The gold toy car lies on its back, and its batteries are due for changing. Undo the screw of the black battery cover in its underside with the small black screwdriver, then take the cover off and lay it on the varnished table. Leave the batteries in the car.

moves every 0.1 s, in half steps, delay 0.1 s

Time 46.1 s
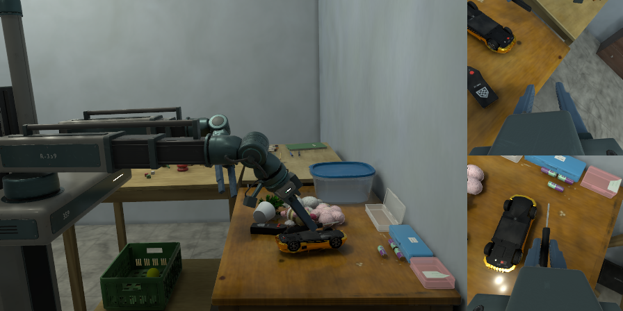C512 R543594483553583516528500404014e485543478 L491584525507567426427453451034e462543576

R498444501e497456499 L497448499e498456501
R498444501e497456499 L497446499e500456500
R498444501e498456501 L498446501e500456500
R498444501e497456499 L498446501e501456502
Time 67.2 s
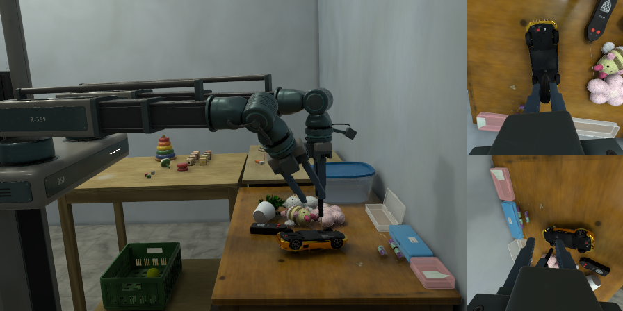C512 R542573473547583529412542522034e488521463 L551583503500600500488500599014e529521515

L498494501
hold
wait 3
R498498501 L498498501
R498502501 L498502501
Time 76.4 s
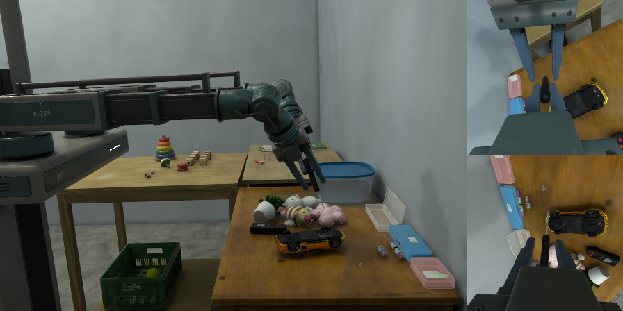C512 R546570490547584528412542523034e492517476 L543564494517573434412541523014e510517544

R501496513
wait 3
R498496501500500500466
hold
hold
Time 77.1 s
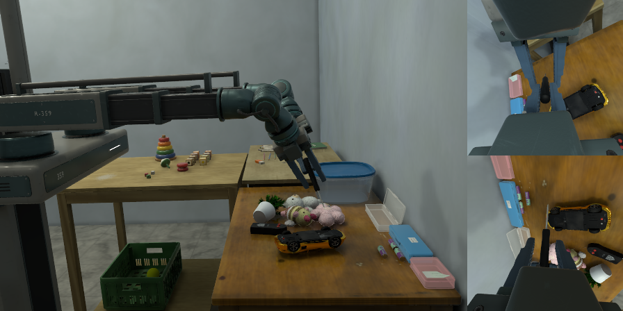C512 R547570492547584528412542523034e493517479 L543563494517573434412541523014e509517544

hold
hold
hold
hold
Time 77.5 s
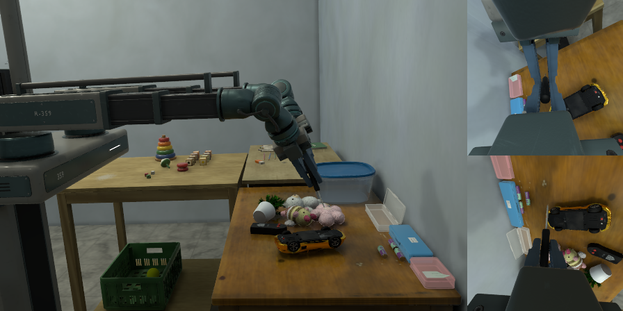C512 R547570492547584528412542523014e493517479 L543563494517573434412541523014e509517544

hold
L498496501500500500510
hold
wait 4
L498498501
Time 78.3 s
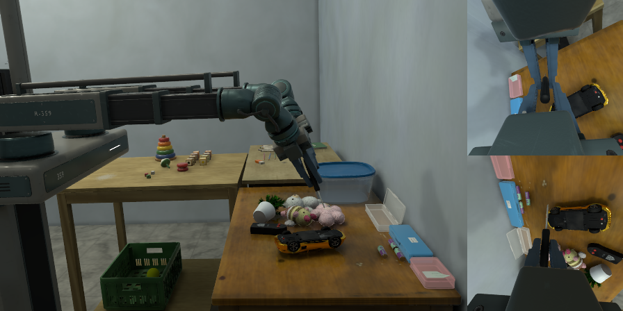C512 R547570492547584528412542523014e493517479 L543563494517573434412541523024e509517544

R497496499502500499500 L499502498503498498500
L500504496506498499500
R497496499 L501504494506498499500
L502502496503498498500
hold
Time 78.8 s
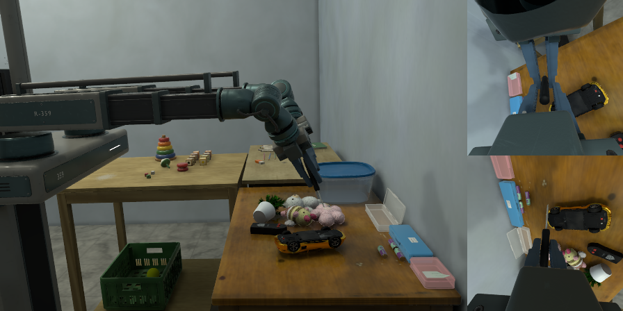C512 R547570492547584528412542523014e493517479 L544565493518575436412541523024e509517542

hold
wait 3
R497496499
hold
hold
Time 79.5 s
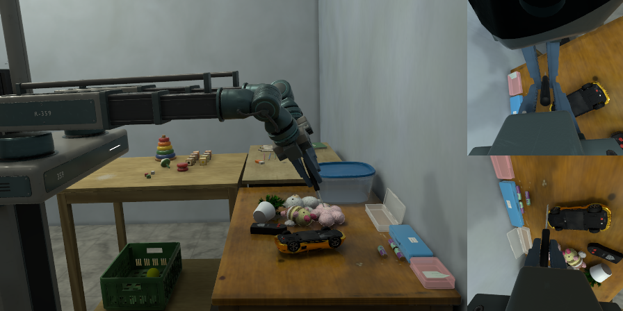C512 R547570492547584528412542523014e492517478 L544565493519575437412542523024e509517541

hold
L498496501500500500476
hold
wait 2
L498496501
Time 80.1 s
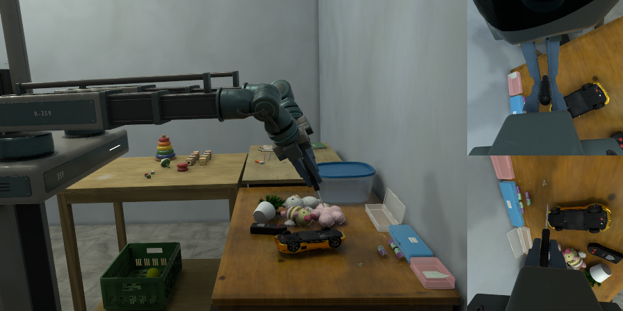C512 R547570492547584528412542523014e492517478 L544565493519575437412541523015e509517541

hold
hold
hold
R498496501500500500520
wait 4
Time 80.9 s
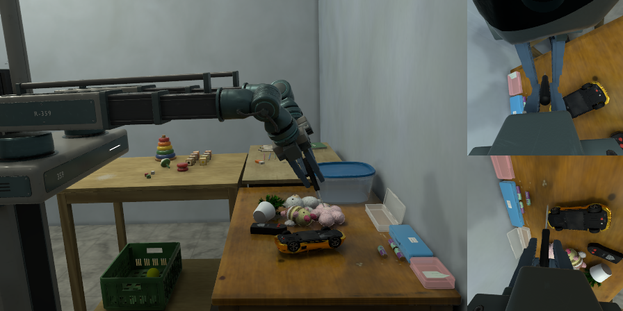C512 R547570492547584528412542523033e492517478 L544565493519575437412541523014e509517541

hold
R495496489 L498498501
R491496470 L498498501501500502500
R487496452 L498506501506498506500
R484496439 L499518503512494512500
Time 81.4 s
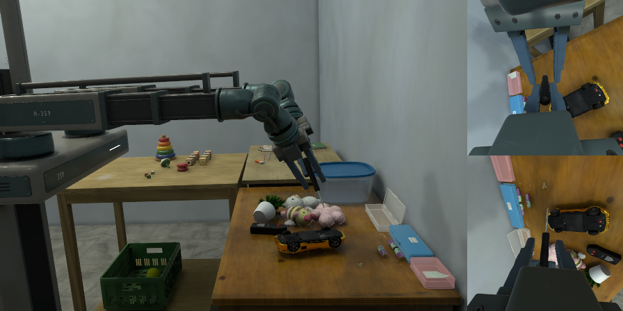C512 R546570488547584528412542523034e492517476 L544565493519576437412541523014e509517541

R484496444 L501528506519492516500
R490498464 L504532507524490520500
R493498481 L505532511527486521500
R494496487 L506530513528484518500
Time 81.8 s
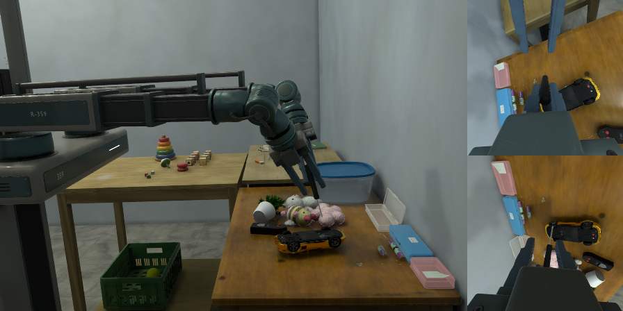C512 R544570478547584529412542523034e490517467 L545571494513585449406527522014e514517536

R494496490 L507524515528484515500
R495496491 L508520516527484514500
R498496492 L508516516527482514500
R496496493 L509514518529480513500
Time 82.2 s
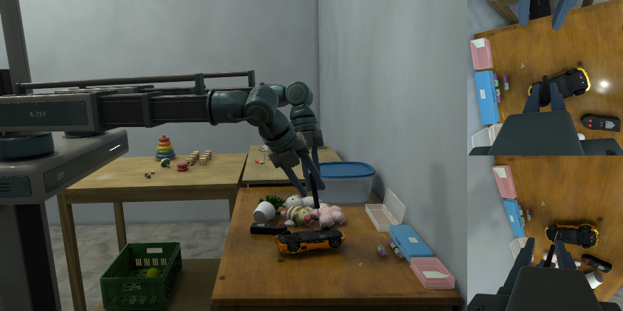C512 R543570475547584528412542523034e489518464 L547577497506595469402511514014e520518527

R495496491 L510510520528480511500
R496496493 L509506518528480507500
R497496495 L508502516525480506500
R497496495 L506498513519484505500
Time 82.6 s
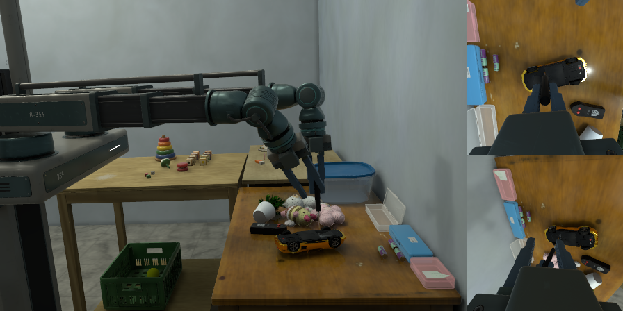C512 R542570473547584528412542523034e489518463 L549580501502599490400502500014e526518518

L504496510513490502500
L500496504
hold
hold
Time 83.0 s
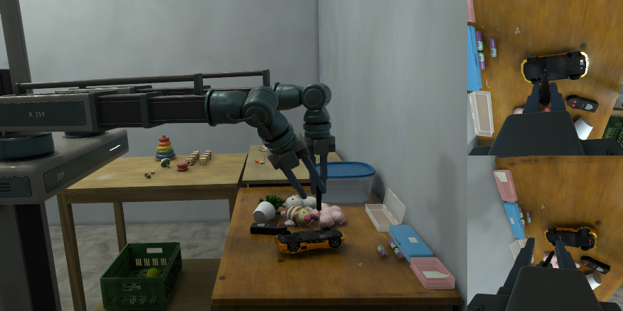C512 R542570472547584528412542523034e488518462 L550581503500600500400500492014e528518514

hold
L499496503
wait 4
L498496504
L496496505
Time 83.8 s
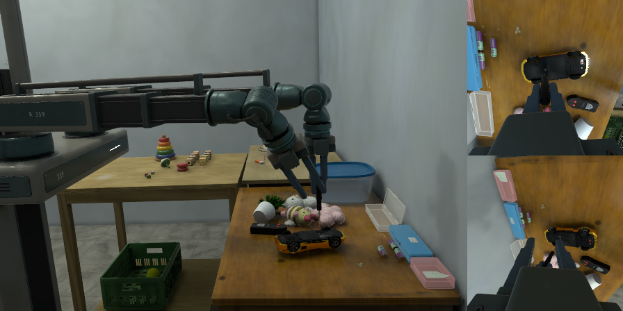C512 R542570472547584528412542523034e488518462 L550581503500600500400500492014e528518514

hold
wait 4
L500496500
hold
hold
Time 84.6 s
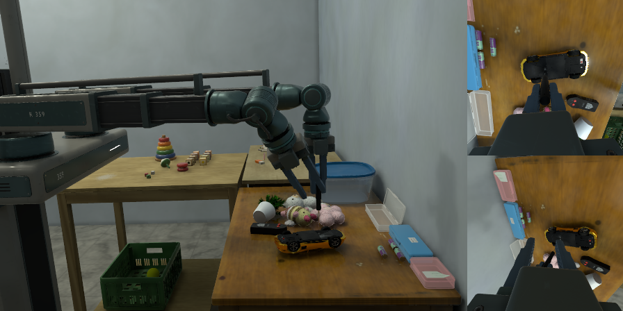C512 R542570472547584528412542523034e488518462 L550581503500600500400500492014e528518515

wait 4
R498498501 L498498501
R498500501 L498500501
R498502501 L498502501
R498502501 L498504501
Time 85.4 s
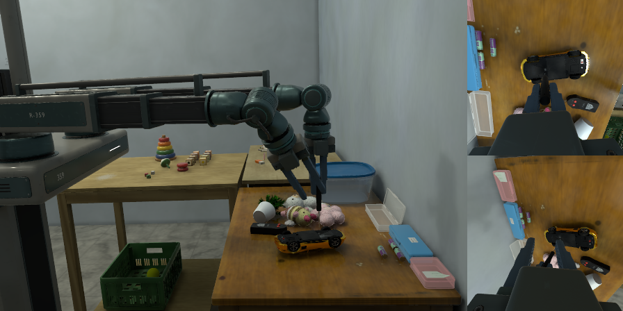C512 R542571472547584528412542523034e488518462 L550581503500600500400500492014e528518514

R498504501 L498504501
R498504501 L498506501
R497506502 L498506501
R497506502 L498506501
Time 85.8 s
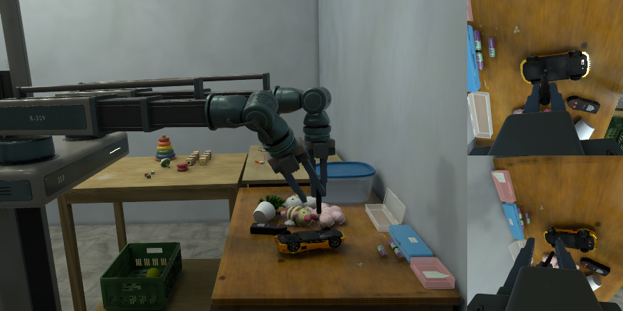C512 R542573472547583528412542523034e488520462 L550583503500600500400500492014e528520514

R498504501 L497504502
R498502501 L497504502
R498502501 L498504501
R498502501
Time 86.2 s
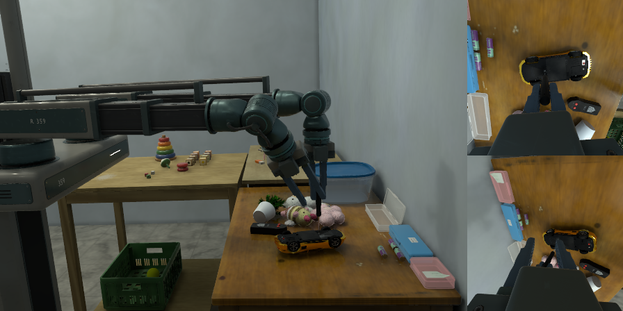C512 R542574472547583528412542523034e488522462 L550585503500600500400500492014e528522515

R498500501 L498500501
hold
hold
L498498501
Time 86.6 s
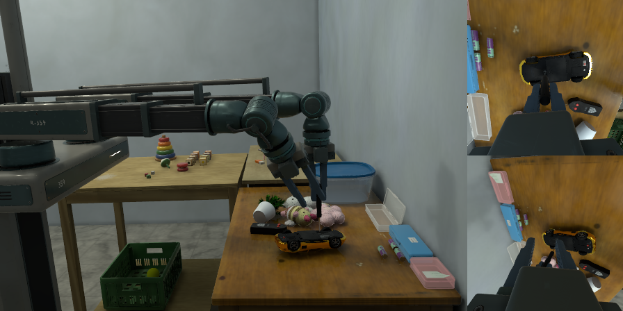C512 R542575472547584528412542523034e488523462 L550585503501600500400501492014e528523515

hold
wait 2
L497498502
R499498503
hold
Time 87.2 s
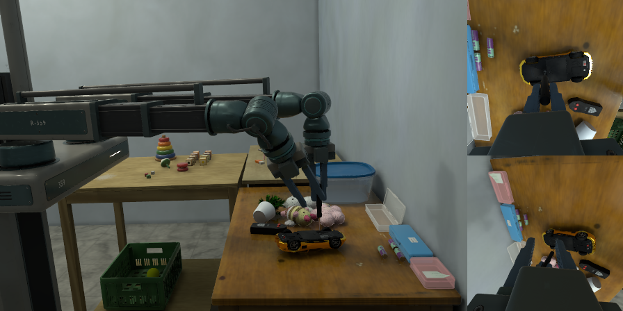C512 R542575472547584528412542523034e488523462 L550585503501600500400501492014e528523514

hold
hold
L496498500499456503500
L496498500499412503500
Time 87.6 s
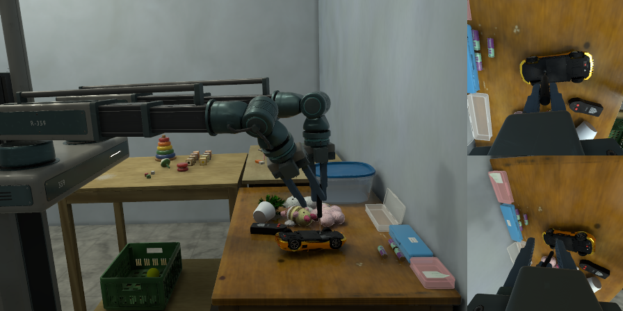C512 R542575472547584528412542523034e488523462 L550586503501600500400501492014e527523515

L496498500499398503500
L496498500499396503500
L496498500499396503500
L496498500499394503500
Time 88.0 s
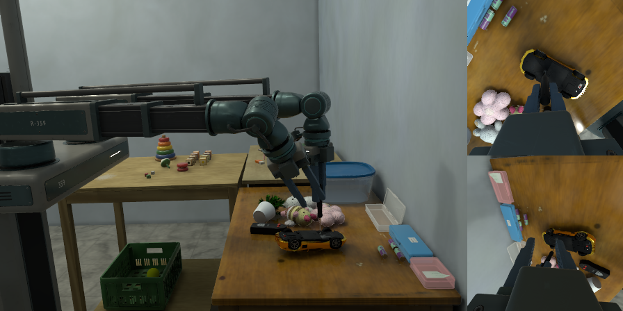C512 R542575472547584528412542523034e488523462 L550586503501600500429501429014e528523514

L497498502499394503500
L497498502499396503500
L497498502499394503500
L496498500498394501500
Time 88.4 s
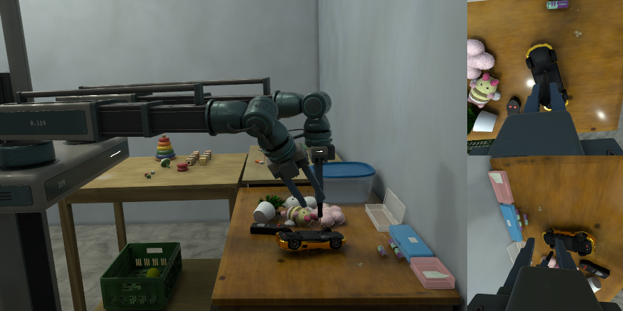C512 R542575472547584528412542523034e488523462 L550586503501600500500500400014e528523514

L497498499498394501500
L498496501498396501500
L498498501498394501500
L498498501500394500500
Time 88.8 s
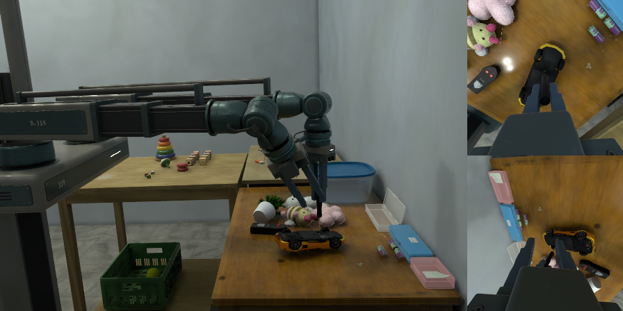C512 R542575472547584528412542523034e488523462 L550586503500600500571500429014e528523514

L497498502500394500500
L497498502498394501500
L497498502498394501500
L498498501498392501500
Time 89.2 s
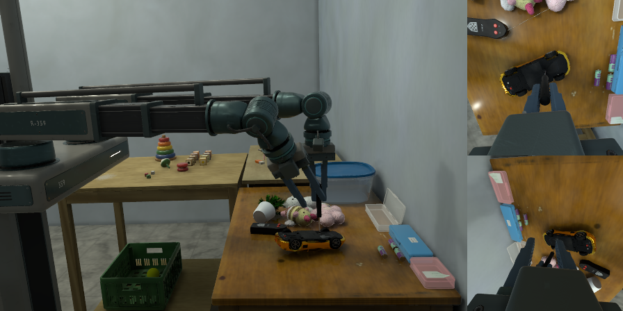C512 R542575472547584528412542523034e488523462 L550586503500600500600500500014e528523515

L498498501500394500500
L497498502499402503500
L496498500499440503500
L496498500500478500500
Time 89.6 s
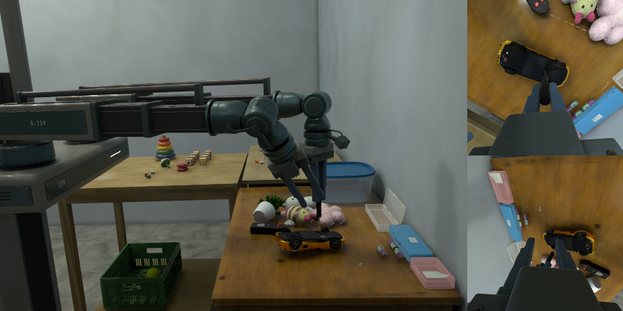C512 R542575472547584528412542523034e488523462 L550586503500600500572500570014e528523515

L498498501500496500500
hold
hold
hold
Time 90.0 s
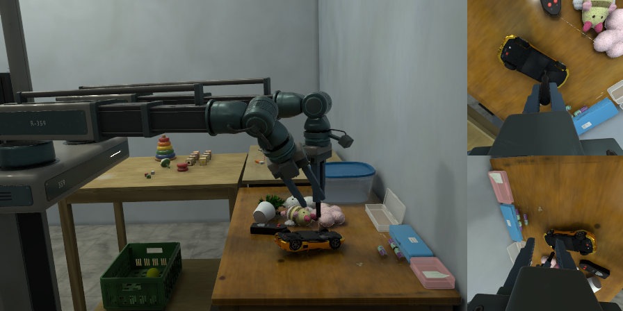C512 R542575472547584528412542523034e488523462 L550586503500600500565500576014e528523515

R498492501 L497494499
R498488501 L498488501
R498488501
hold
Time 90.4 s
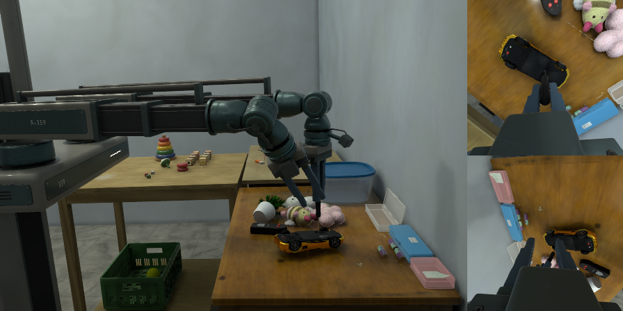C512 R542575472547584528412542523034e488522462 L550585503499600500565500576014e528522515

L498496501
hold
hold
L500496500500544500500
L499496498500588500500
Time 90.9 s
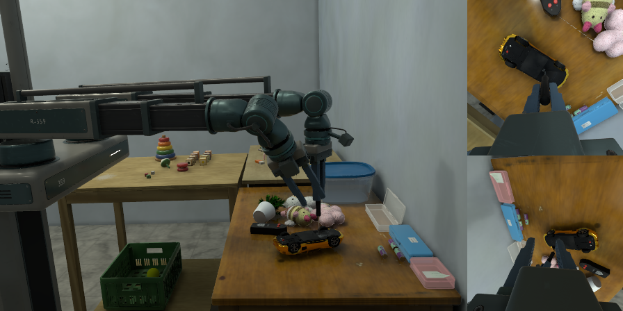C512 R542574472547584528412542523034e488522462 L550585503500600500565500576014e528522515

L499496498500602500500
L499496498500602500500
L499496498500604500500
L497496499500604500500
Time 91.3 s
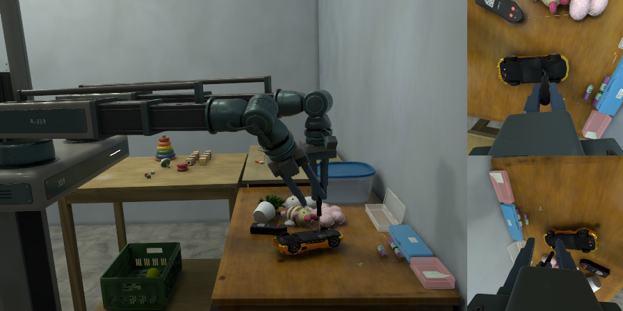C512 R542574472547584528412542523034e488522462 L550585502499600500599500515014e529522514

L496496498500604500500
L496496498500604500500
L497496499500604500500
L496496500500604500500
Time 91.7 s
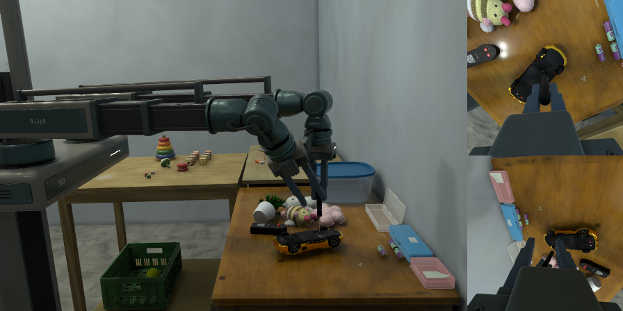C512 R542574472547584528412542523034e488522462 L550585502500600500581501441014e528522513

L496496500500604500500
L496496500500606500500
L496496500500606500500
L495496503500604500500
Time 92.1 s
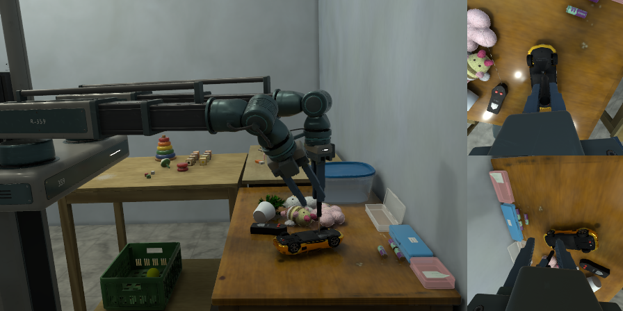C512 R542574472547584528412542523034e488522462 L550585502500600500515500401014e528522513

L495496503500604500500
L495496503500606500500
L498496504499604498500
L498496504499604498500
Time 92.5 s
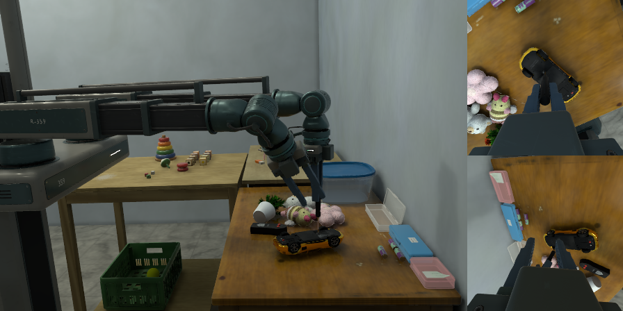C512 R542574472547584528412542523034e488522462 L549585502500600500440500420014e527522513

L498496504500604500500
L498496504502606499500
L499496506502604499500
L498496504500604500500
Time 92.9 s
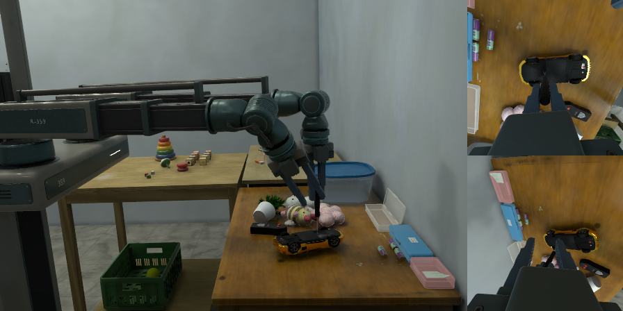C512 R542574472547584528412542523034e488522462 L549585503500600500401500487014e527522514

L500496504500604500500
L500496504500598500500
L499496503500560500500
L498496501500522500500
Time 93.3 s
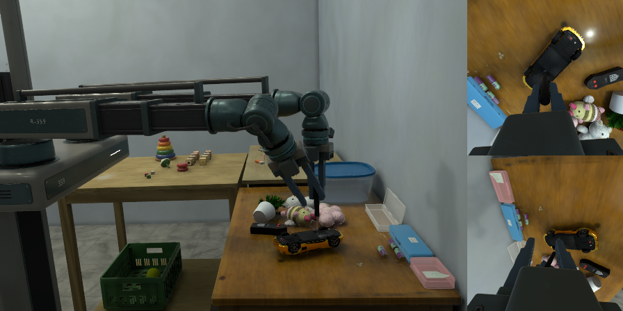C512 R542574472547584528412542523034e488522462 L549585503500600500419500559014e527522515

hold
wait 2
R498496501 L498498501
R498500501 L498500501
hold
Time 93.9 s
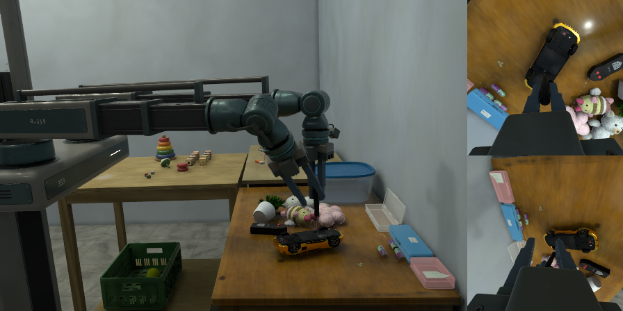C512 R542574472547584528412542523034e488522462 L549585503500600500426500567014e527522515

hold
L498496501
hold
hold
hold
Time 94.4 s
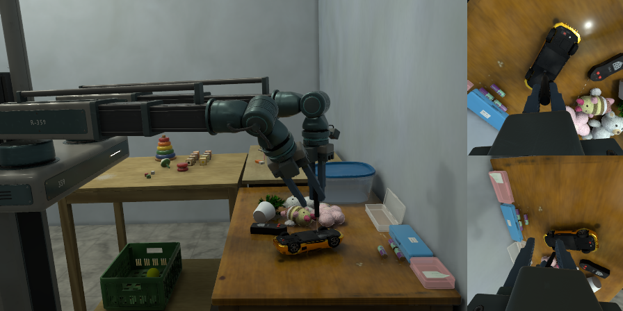C512 R542575472547584528412542523034e488522462 L549585503500600500426500567014e527522515

L498498501
R498498501
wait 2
L496498500498456501500
L496496500498412501500
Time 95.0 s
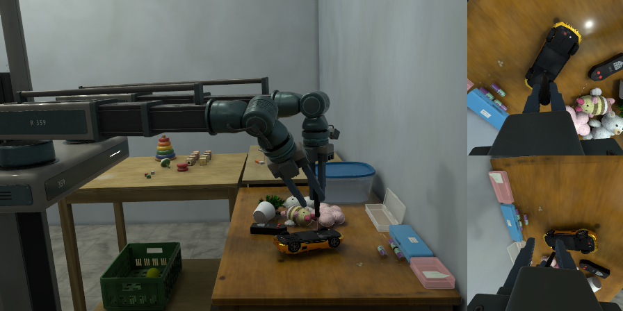C512 R542575472547584528412542523034e488522462 L549585503500600500426500567014e527522515

L496496500498396501500
L496498500498396501500
L496496500498394501500
R498496501 L496496500499394503500
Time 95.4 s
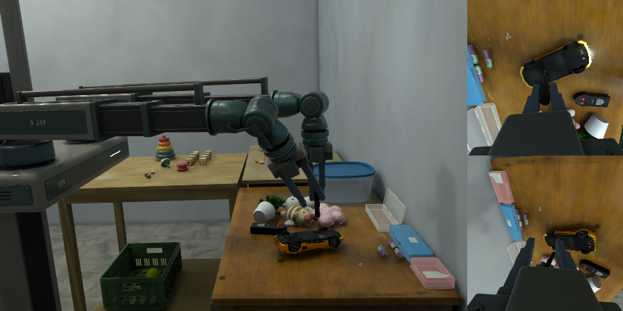C512 R542575472547584528412542523034e488522462 L549585503501600500400501502014e526522515

L497496499499394503500
L497496499498394501500
L496496500498394501500
L496496500498394501500
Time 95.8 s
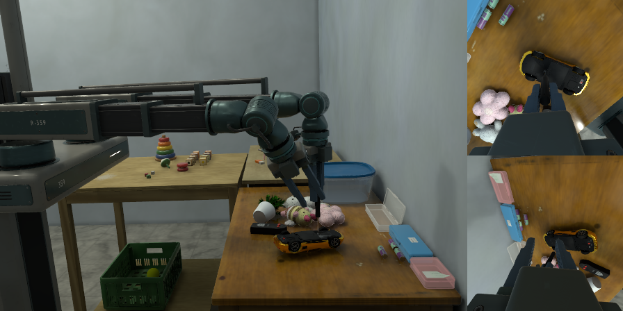C512 R542575472547584528412542523034e488522462 L549585503501600500428501431014e527522515

L496496500499394503500
L497496499499392503500
L497496499499394503500
L497496499498394501500
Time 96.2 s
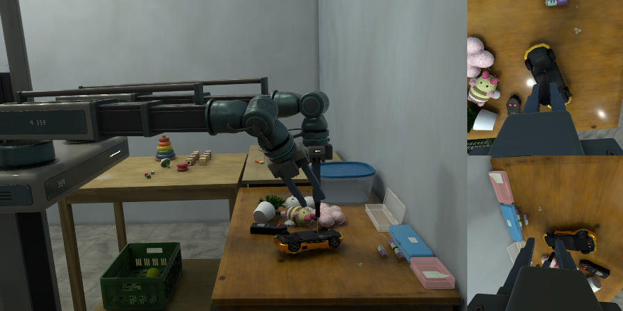C512 R542575472547584528412542523034e488522462 L549585503500600500499500400014e527522515

L496496500500394500500
L496496500498394501500
L497496499499394503500
L497496499499396503500
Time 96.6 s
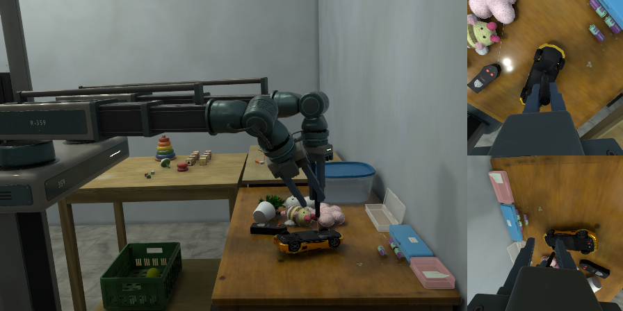C512 R542575472547584528412542523034e488522462 L549585503501600500571500429014e526522514

L497498499498396501500
L496496500498394501500
L497496499498394501500
L498498501498394501500
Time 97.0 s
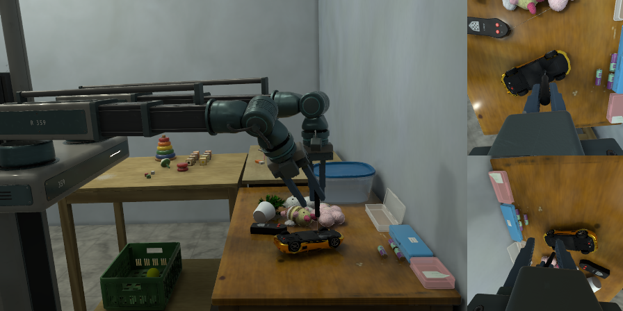C512 R542575472547584528412542523034e488522462 L549585503501600500600499500014e527522514

L498498501498394501500
L498496501498402501500
L496496500499438503500
L496496500499478503500
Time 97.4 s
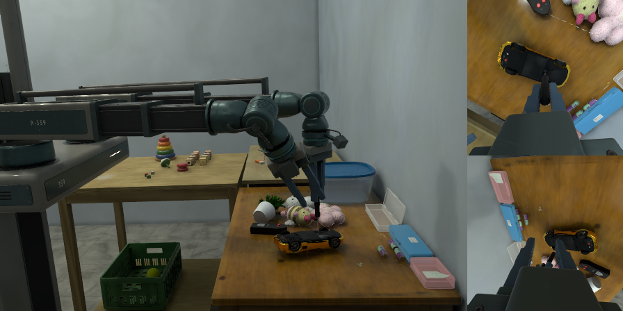C512 R542575472547584528412542523034e488522462 L549585503501600500572499570014e527522514

hold
hold
hold
hold
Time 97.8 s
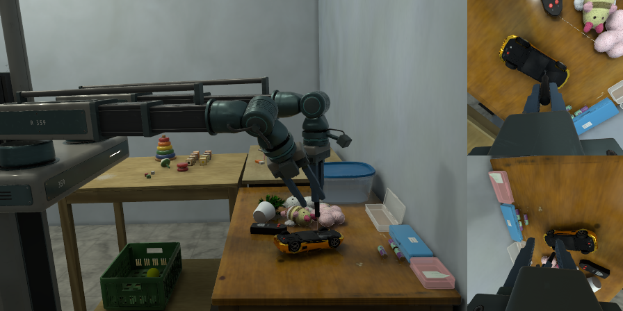C512 R542575472547584528412542523034e488522462 L549585503500600500565500576014e527522514

R498494501
R498490501e501494497 L496490500e503494501
R498486501e501490497 L496486500e503490501
hold
hold
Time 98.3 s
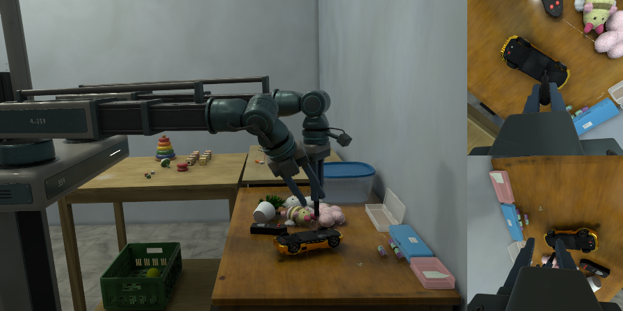C512 R542574472547584528412542523034e488521462 L549584503499600500565500576014e527521514

hold
L498496501499542498500
L498496501499586498500
L497496502500604500500
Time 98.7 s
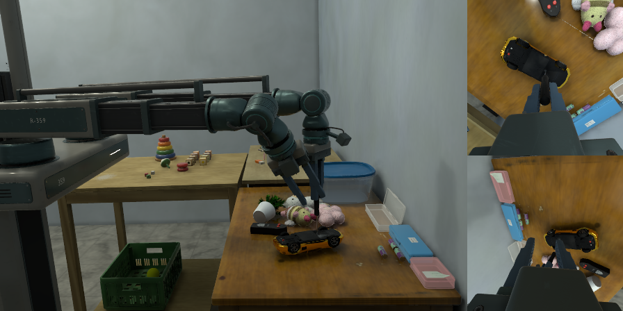C512 R542574472547584528412542523034e488521462 L549584503500600500574500567014e527521514

L497496502500604500500
L497496502500606500500
L497496502502606499500
L498496501502604499500
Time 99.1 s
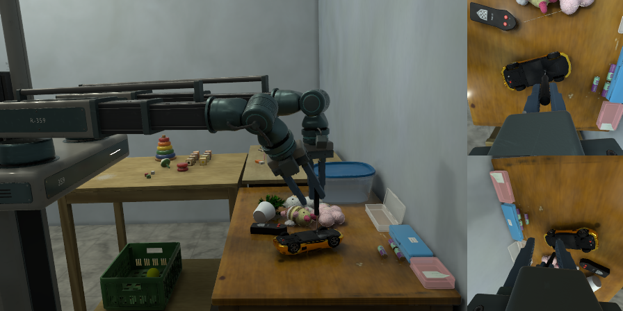C512 R542574472547584528412542523034e488521462 L549584503500600500600500496014e527521515

L498496501500602500500
L497496502500606500500
L498496504500604500500
L499496503500604500500
